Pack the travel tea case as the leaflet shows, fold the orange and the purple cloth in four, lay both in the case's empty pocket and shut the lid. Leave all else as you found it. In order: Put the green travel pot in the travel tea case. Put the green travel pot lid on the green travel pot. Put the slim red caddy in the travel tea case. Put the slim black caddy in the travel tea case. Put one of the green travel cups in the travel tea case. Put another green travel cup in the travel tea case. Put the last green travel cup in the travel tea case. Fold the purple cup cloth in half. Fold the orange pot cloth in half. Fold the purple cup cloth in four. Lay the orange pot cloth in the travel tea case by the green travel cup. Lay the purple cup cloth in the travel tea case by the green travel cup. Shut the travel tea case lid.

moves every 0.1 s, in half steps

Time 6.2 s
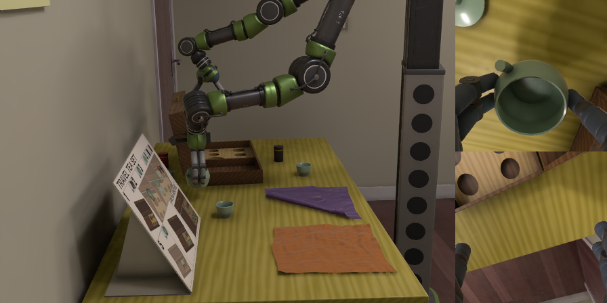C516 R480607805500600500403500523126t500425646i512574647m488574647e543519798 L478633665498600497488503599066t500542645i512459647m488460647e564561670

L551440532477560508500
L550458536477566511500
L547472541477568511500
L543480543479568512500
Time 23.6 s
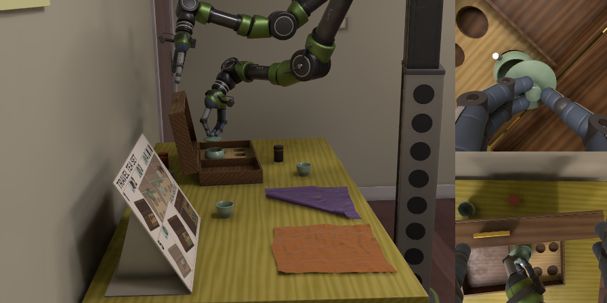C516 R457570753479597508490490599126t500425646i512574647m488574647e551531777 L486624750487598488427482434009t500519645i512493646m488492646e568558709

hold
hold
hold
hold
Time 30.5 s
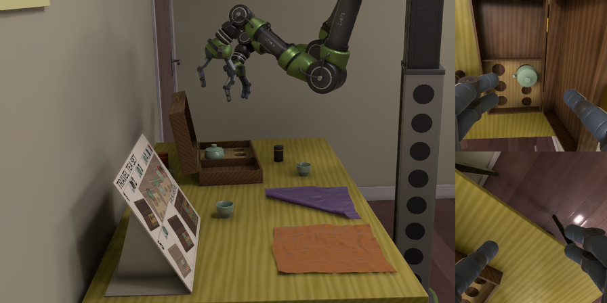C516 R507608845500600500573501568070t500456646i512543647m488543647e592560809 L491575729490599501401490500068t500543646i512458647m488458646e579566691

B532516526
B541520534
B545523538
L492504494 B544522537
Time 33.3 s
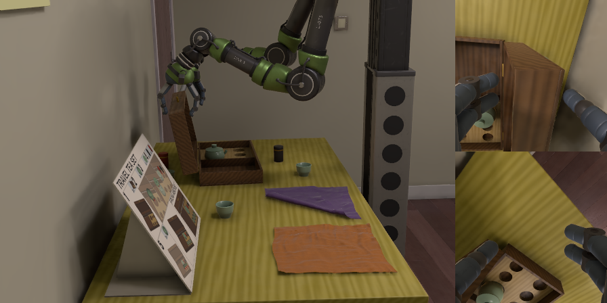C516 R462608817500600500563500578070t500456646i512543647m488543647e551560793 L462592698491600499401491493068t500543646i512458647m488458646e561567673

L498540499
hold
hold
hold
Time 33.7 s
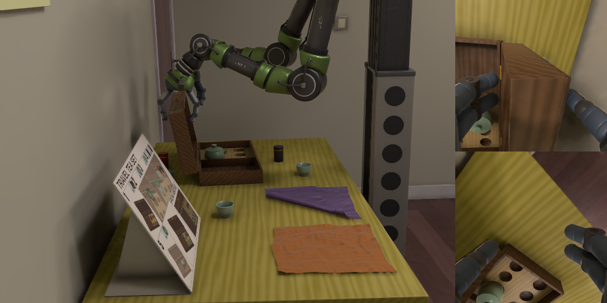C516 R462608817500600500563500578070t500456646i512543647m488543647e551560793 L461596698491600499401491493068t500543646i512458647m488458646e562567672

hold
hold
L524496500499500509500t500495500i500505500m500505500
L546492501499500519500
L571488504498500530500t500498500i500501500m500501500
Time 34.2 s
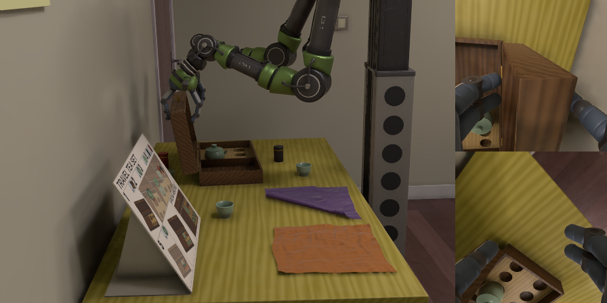C516 R462609817500600500563500578070t500456646i512543647m488543647e551560793 L464596698486599499401486493062t500540646i512462647m488461646e565568671

L585488505498500540500t500494499i500504499m500504500
L595492505498500548500t500489498i500507499m500507499
R502498494 L598498504497500552500t500486498i500510499m500510499
R496496472 L598506504496500554500t500501500i500499500m500499500
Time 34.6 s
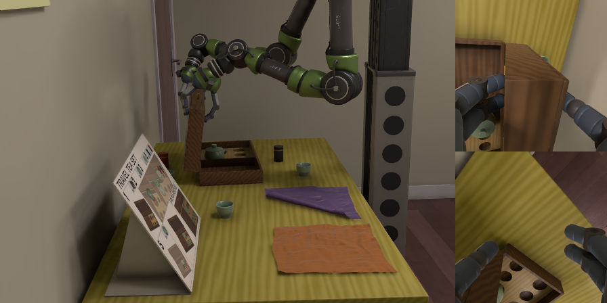C516 R463608816500600500563500578070t500456646i512543647m488543647e551560793 L477595699463593497407463493045t500530644i512468646m488468646e586569663

R488494442500502500500 L595512505496500554500t500507502i500496501m500496501
R480490404500504500500 L593518505497502552500
R473488374502506501500 L590522506498502548500
R469488355500506503500 L584524507497504538500t500501500
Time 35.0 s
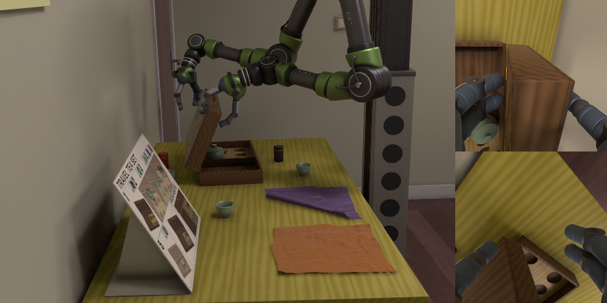C516 R459607803500600500564500577070t500456646i512543647m488543647e552561789 L491597700440580495420440494058t500539646i512464647m488463647e601565647

R469490345500506503500 L575520505498502526500
R470492343 L552514503t500499499
R468494343498506503500 L530506502
R466500345498506503500
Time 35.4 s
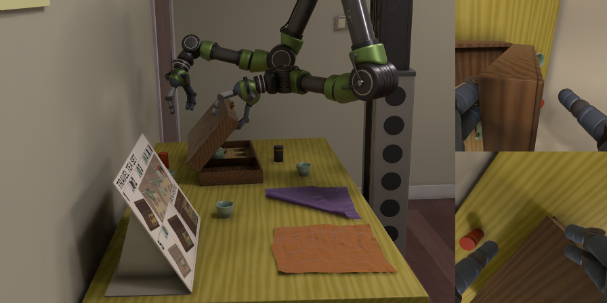C516 R454606779499600500566500575070t500456646i512543647m488543647e551562782 L498600701433574495426433495058t500538645i512463647m488463647e602562637

R464506345
R457514348499504502500
R451524353500504500500
R446548367
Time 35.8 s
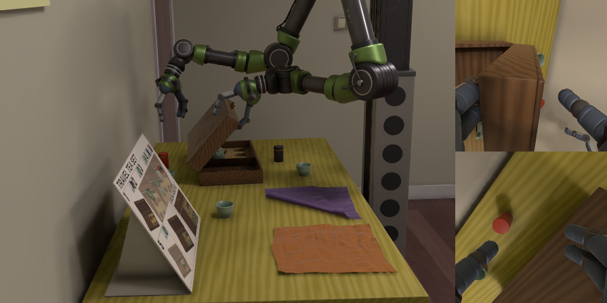C516 R447609757499600500568501573070t500456646i512543647m488543647e547560775 L499600701433574495426433495058t500538645i512463647m488463647e602561637

R446570387500502497500 Li500500499
R459584421
R475582452
R491560479
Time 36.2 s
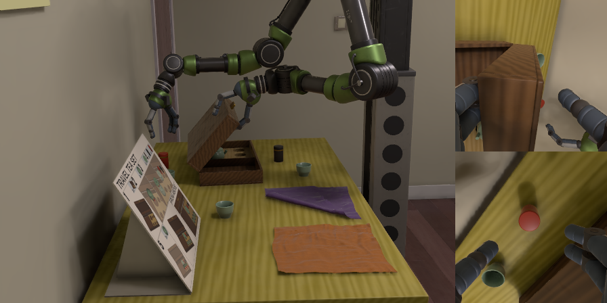C516 R441621744501600500569499573070t500456646i512543647m488543647e538555769 L499600700434575495426433494058t500538645i512463646m488463647e602561637

hold
R501514498
Li500500501m500501500
hold
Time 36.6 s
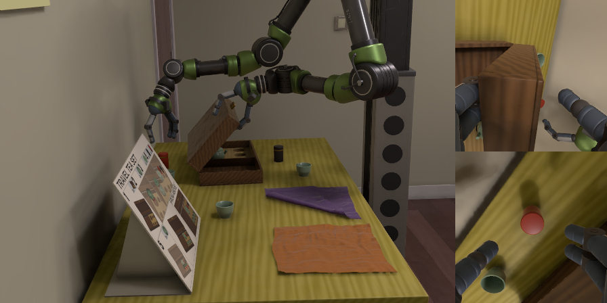C516 R440624743500600500569500573070t500456646i512543647m488543647e537554769 L499600701433575495426433495058t500538645i512462646m488463647e602561637

hold
R500518503t500504500i500496500m500496500 Li500501500
R499538502t500505500i500495500m500495500
R499554502t500505500i500495500m500495500
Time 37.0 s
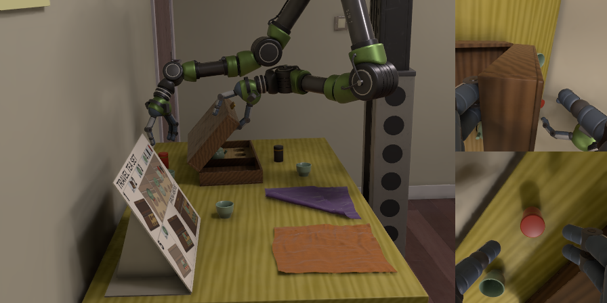C516 R440627744500600500569500573063t500459646i512540647m488540647e536554769 L499600701434575495426433494058t500538645i512462647m488463647e602561637

R497560500t500505500i500495500m500495500
R499558502t500505500i500495500m500495500
R502554501t500505500i500495500m500495500
R502550501t500505500i500495500m500495500 Lm500501499
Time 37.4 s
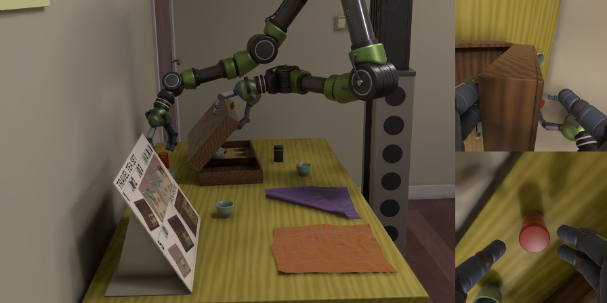C516 R440636744500600500569500573053t500465646i512535647m488535647e533551768 L499600701434575495426433494058t500538645i512463647m488463647e602561637

R502544501t500505500i500495500m500495500 Li500501500
R502532501t500505500i500495500m500495500
Rt500505500i500495500m500495500 Lm500501500
Rt500505500i500495500m500495500
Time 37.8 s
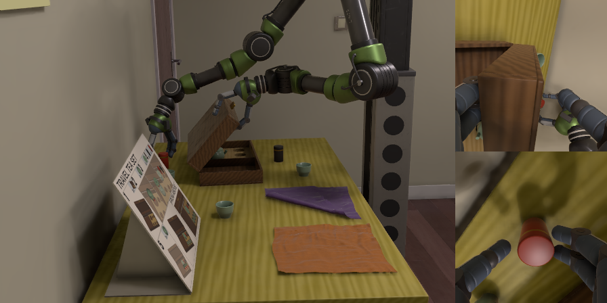C516 R439641744500600500569500573041t500470646i512529647m488529647e529549768 L499600701434575495426433494058t500538645i512463647m488463646e602561637

Rt500505500i500495500m500495500
Rt500505500i500495500m500495500
Rt500505500i500495500m500495500
Rt500505500i500495500m500495500 Lm500500501
Rt500501500i500495500m500495500
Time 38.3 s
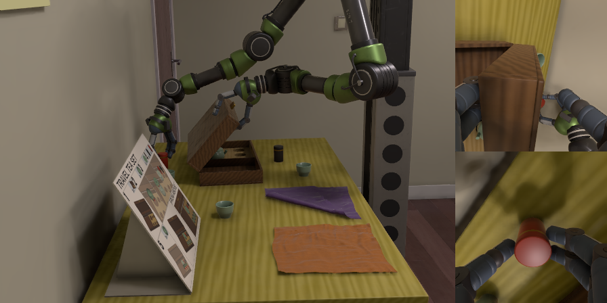C516 R439641744500600500569500573030t500476646i512523647m488523647e529548768 L499600701434575495426433495058t500538645i512463647m488463647e602561637

Rt500503499i500498499m500498499
Rt500509497i500495498m500495498
Rt500514495i500492497m500492497
Rt500514495i500491497m500491497 Li500501500
R503494500i500490497m500490497 Lt500505500i500497500m500497500
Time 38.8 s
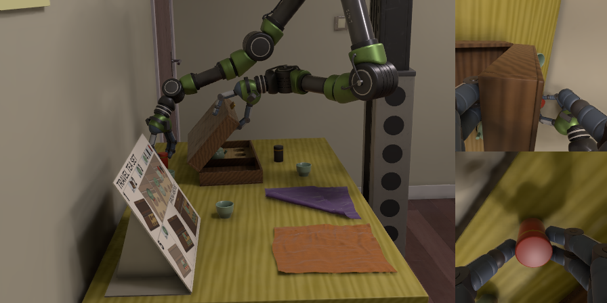C516 R440641744500600500569500573028t500478645i512523646m488523646e529548768 L499600701434575495426433494058t500538645i512463647m488463647e602561637

R503478500 Li500495500m500495500
R504454501i500489497 Lt500505500i500494499m500494499
R510426507
R518402520500500503500 Lm500497499
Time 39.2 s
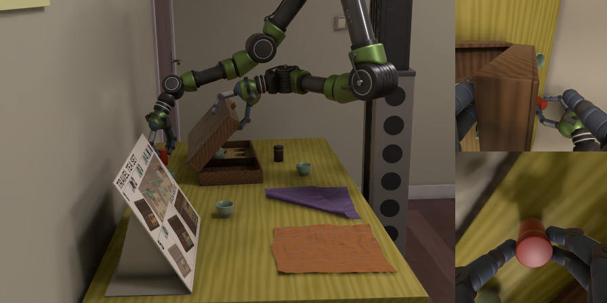C516 R440636744500600500568500573027t500478645i512523646m488523646e532551768 L499600701434575495426433494069t500543645i512457646m488457646e602561637

R537392551501502506500 Li500499500m500499500
R555394584500502507500
R561410621500502507500 Lm500501500
R556428644 Lm500502500
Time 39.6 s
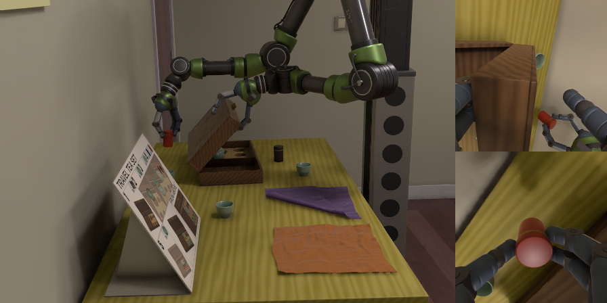C516 R445621753496600500569502572027t500478645i512523646m488523646e546559773 L499600700434575495426433494070t500543645i512456646m488456646e602561637

R540450663 Li500502501
R526466672501496498500 Lm500503501
R523486677
R527498675501494496500 Li500502500
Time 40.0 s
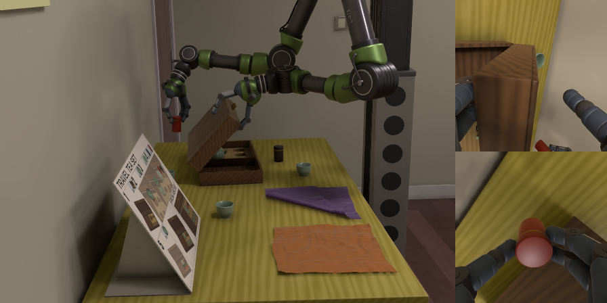C516 R451614778496600500568503573027t500478645i512523646m488523646e551562781 L499600701434575495426433495069t500543645i512457647m488457647e602561637

R539512669502494494500 Lm500502500
R547520657501494496500 Lm500502500
R548524631501494496500
R541522601 L498498499
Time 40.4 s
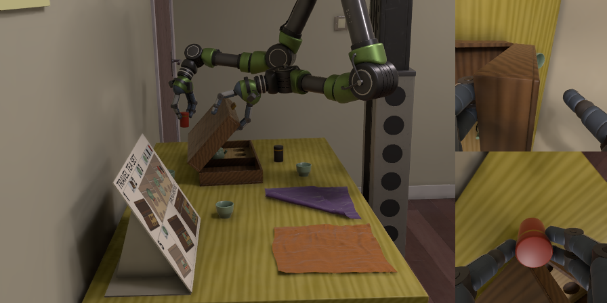C516 R456617803498600500566501575027t500478645i512523646m488523646e551561788 L499600701434575495426433495068t500543645i512458647m488458647e602561637

R529514563 L478490496
L454484496501500496500
L430476494501500488500
R503500502 L417474495502500480500
